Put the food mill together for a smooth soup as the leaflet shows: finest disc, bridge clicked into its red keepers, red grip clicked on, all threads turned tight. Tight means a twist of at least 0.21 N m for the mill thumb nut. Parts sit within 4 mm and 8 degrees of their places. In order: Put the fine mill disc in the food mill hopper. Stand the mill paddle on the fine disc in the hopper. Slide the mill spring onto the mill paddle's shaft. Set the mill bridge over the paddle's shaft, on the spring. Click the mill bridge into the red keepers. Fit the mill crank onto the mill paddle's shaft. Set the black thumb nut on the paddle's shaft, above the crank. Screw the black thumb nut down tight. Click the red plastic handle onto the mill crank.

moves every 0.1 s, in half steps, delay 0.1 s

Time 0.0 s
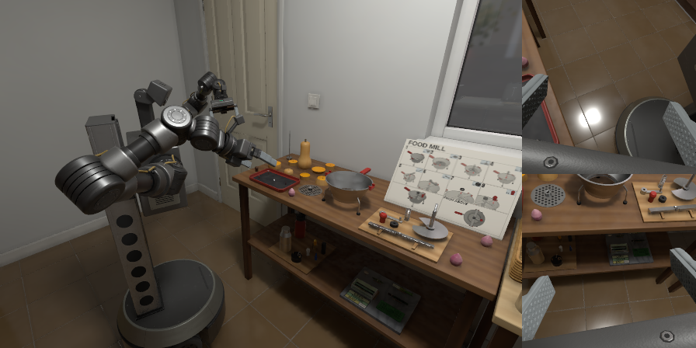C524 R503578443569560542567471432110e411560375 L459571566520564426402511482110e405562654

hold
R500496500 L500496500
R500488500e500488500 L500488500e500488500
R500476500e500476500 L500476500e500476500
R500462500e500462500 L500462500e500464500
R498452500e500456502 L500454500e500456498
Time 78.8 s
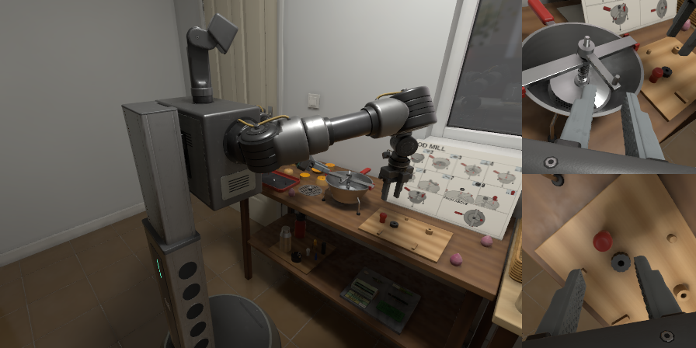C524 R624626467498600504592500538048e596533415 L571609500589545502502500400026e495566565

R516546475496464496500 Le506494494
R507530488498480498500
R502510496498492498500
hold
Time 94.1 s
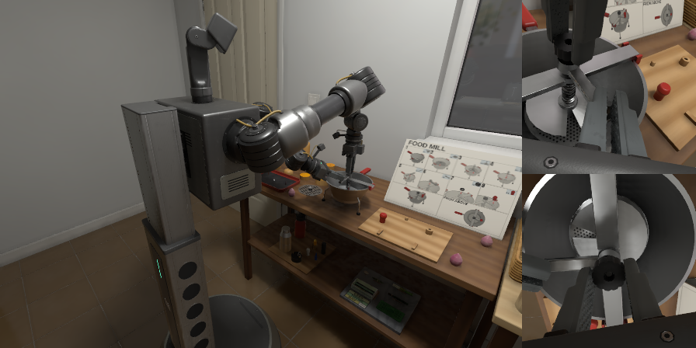C524 R597615511500600500568500574029e580524455 L587617499591542504504500400007e502562557

R500512500500622502500
R502512500500622502500e510526495
R502512500500622502500e504514500
R500512500500622500500e502508500
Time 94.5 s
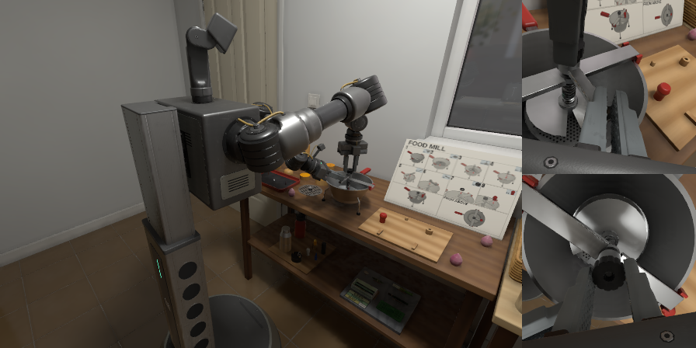C524 R597615511500600500599500488029e582529453 L587617499591542504504500400007e502562557

R500512500500622500500e502510502
R500512502500622502500e502512502
R502512500500622502500e500506502
R502512500500622502500e500504502
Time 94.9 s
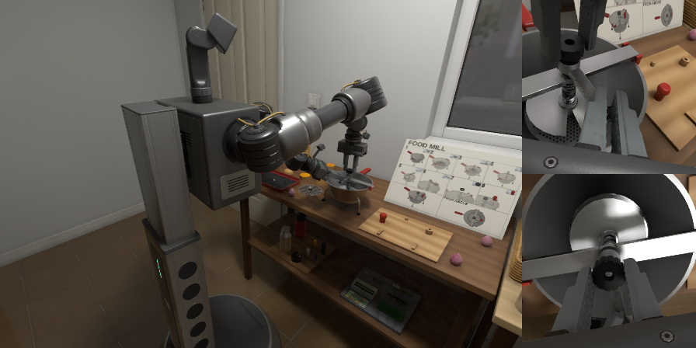C524 R597615511501600500566500424029e582529453 L587617499591542504504500400007e502562557

R500512500500622502500e500506504
R500512500500622502500e500506504
R500512500500622500500e500506502
R502512500500622500500e502508500
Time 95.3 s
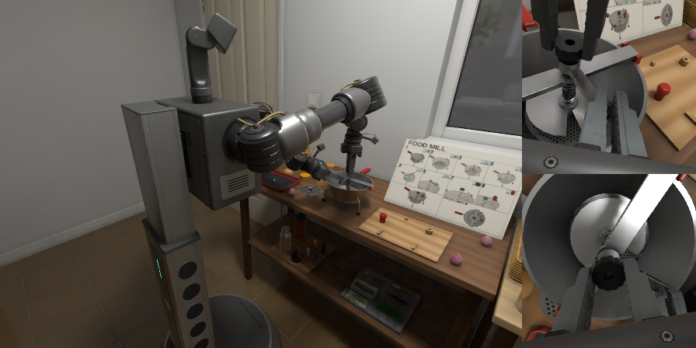C524 R597615511501600500477500403029e582529454 L587617499591542504504500400007e502562557

R502512500500622502500e500504502
R502512500500622502500e502510502
R500512500500622500500e502508500
R500512500500622500500e500504502
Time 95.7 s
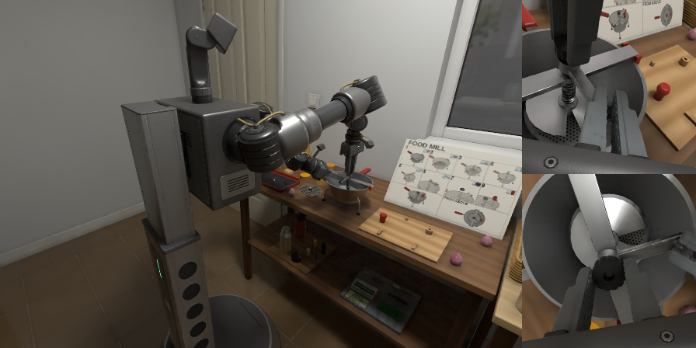C524 R597615511500600500413500451029e582529454 L587617499591542504504500400007e502561557

R502512500500624500500e500506502
R502512500500624502500e502508500
R502512500500624502500e502510502
R500512500500622500500e502510502
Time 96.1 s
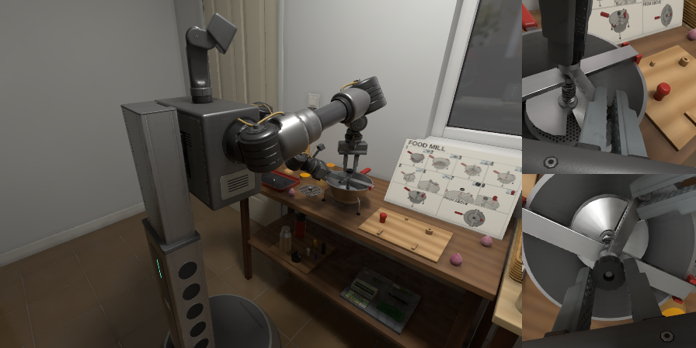C524 R597615511500600500403500522029e582529454 L587617499591542504504500400007e502562557

R500512500500622500500e506518498
R500512500500598500500e506520498
R502512500500554502500
R502510500500512502500
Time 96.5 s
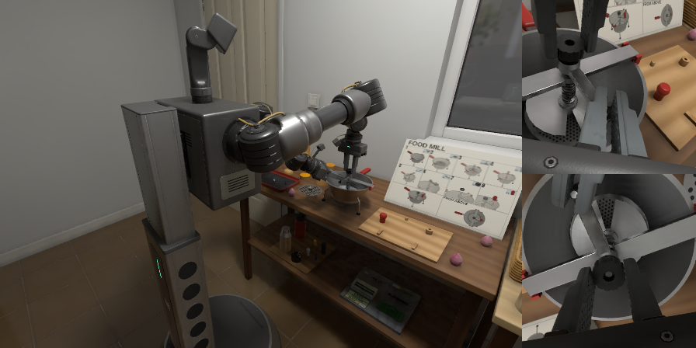C524 R597615511501600500451500587029e583531454 L586617499591542504504500400007e502562557

R500504500500492500500
R500502500500486500500
hold
hold
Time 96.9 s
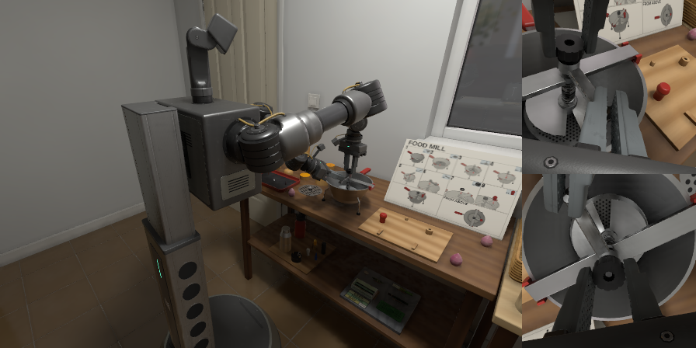C524 R597615511500600500448500585029e583531453 L587617499591542504504500400007e502562557

hold
R500502500500500500510
R500502500500500500508
hold
hold
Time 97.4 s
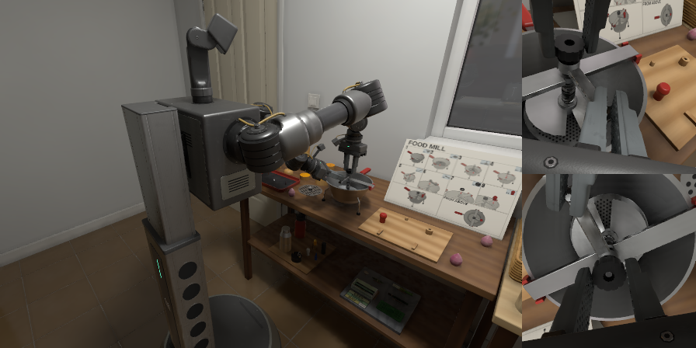C524 R597615511500600500447500585037e583531453 L587617499591542504504500400007e502562557

R500500500500476500500
R500500500500432500500
R500500500500396500500
R500500500498382500500e488474507
